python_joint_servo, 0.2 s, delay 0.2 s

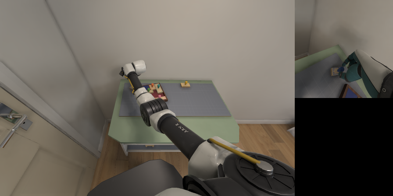R joints 59 -4 42 -1 -60 -2, 728 -183 59, 0 0 -100, 100 7 0, 9, tips 15 30 125, 15 65 126, 6 43 74, -10 40 66, -22 39 59. Torso joints 306. Base. Camera 100 -33 622, 60 -26 -76, -38 -93 2
arm.servo_j([1.022, -0.067, 0.741, -0.023, -1.050, -0.026])
arm.gripper.move(0.009)
arm.move_thumb(0.015, 0.030, 0.125)
arm.move_index(0.015, 0.065, 0.126)
arm.move_middle(0.006, 0.043, 0.074)
arm.move_ring(-0.010, 0.040, 0.066)
arm.move_little(-0.022, 0.039, 0.059)
torso.move(0.306)
base.move(0.000, 0.000, 0.000)

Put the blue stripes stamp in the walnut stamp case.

arm.servo_j([1.018, -0.067, 0.732, -0.024, -1.036, -0.026])
arm.gripper.move(0.000)
arm.move_thumb(0.015, 0.036, 0.124)
arm.move_index(0.016, 0.058, 0.124)
arm.move_middle(0.006, 0.044, 0.074)
arm.move_little(-0.021, 0.039, 0.059)
